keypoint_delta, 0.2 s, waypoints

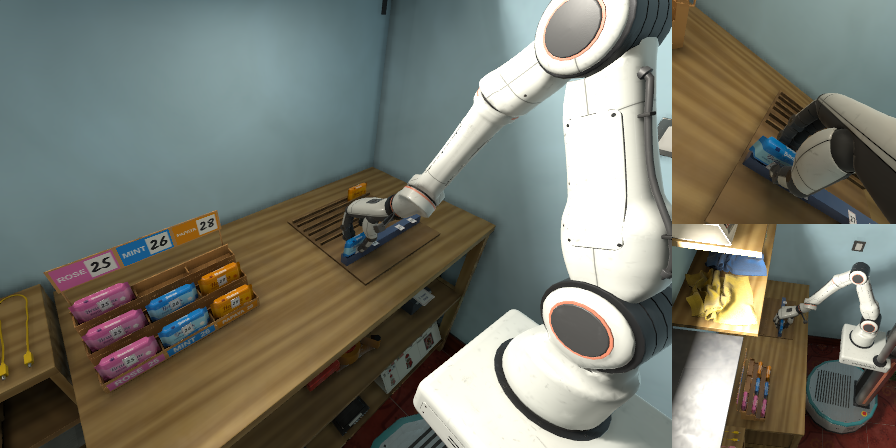R 84 601 733, -9 99 10, -66 -14 74, 17, tips 21 47 176, 33 85 178, 9 85 178, -14 61 79, -31 59 72. Base. Camera 1493, 2 59 81, 100 -4 0

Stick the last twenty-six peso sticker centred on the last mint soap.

R500498502489497510509501488t502516496i500493498m499492497r499500500l501500500 B500500500
